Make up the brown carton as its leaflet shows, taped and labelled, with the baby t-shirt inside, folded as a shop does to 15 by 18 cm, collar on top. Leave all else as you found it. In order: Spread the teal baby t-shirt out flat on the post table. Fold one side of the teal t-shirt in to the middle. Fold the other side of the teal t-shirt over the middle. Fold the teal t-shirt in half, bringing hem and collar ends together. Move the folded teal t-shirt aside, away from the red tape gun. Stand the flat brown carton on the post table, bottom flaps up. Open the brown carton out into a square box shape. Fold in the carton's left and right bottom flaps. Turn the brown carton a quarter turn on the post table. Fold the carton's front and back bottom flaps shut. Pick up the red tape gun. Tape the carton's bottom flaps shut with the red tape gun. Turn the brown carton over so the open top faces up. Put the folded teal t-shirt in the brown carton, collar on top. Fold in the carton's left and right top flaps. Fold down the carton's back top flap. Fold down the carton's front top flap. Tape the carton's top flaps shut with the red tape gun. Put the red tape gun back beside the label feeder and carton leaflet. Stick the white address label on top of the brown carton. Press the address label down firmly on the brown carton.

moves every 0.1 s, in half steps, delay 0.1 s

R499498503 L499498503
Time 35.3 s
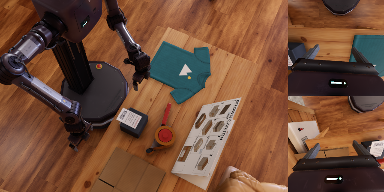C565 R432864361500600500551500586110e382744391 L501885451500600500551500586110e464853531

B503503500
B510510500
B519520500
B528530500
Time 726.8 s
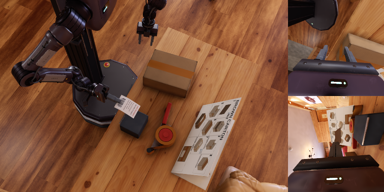C565 R477859411590503457497600501000e375799415 L508869502491597477599507488052e536786587

R533474535501496502500 L535496484499504498497
R537476540501496502500 L536496483499506498500
R539478544501496502500 L538494482499506498497
R541480545501494502500 L540494482499504498500
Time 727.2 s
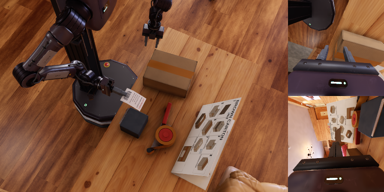C565 R485854419591505459496600502000e376801415 L516868498491597478599505484046e537785584

R540484543 L542494481501504497497
R538488542501496502500 L543496479501506497500e511486477
R537492540501496502500 L543494479499506498497
R539496539501496502500 L543494479499504498500
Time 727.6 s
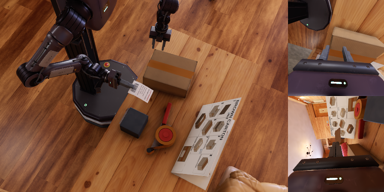C565 R494851428592506462494600502000e378807419 L526868493491597478598504480040e539783580

R540498541501496502500 L544494480501504497497
R543498544501496502500 L542494481501506497500
R546500546 L542496481499506496500
R549500549500496500500 L541496479499506496500
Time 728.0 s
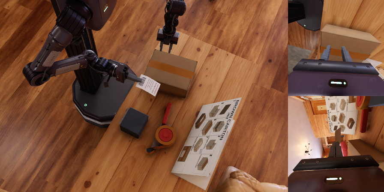C565 R504851437593508464493600503000e382816425 L536867488492597479597503477037e540782575

R551498548501496502500 L540494482501504497495
R551500548501496502500 L538494481501504497500
R551498548501496502500 L536496481499504498497
R548500547501496502500 L533496484499504498500
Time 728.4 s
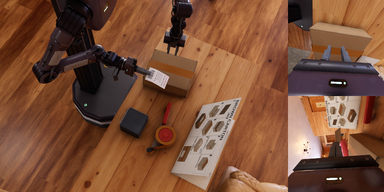C565 R516851447594509467491600503000e389825434 L545866484493598480596501473029e541780569

R545498544 L529494486499504498497
R542498541500498500500 L526494489499504498500
R538498537500496500500 L522496490499504498497
R532500531 L518498492
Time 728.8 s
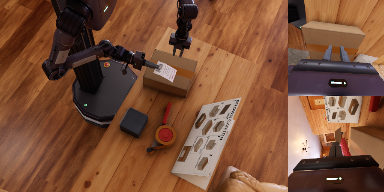C565 R525851456594509469491600502000e396831441 L551865481493598480595500470023e542779565

R524500526501498502500 L514498493502502499497
R517500517 L509498495
R510498511 L503498497e501492491
hold
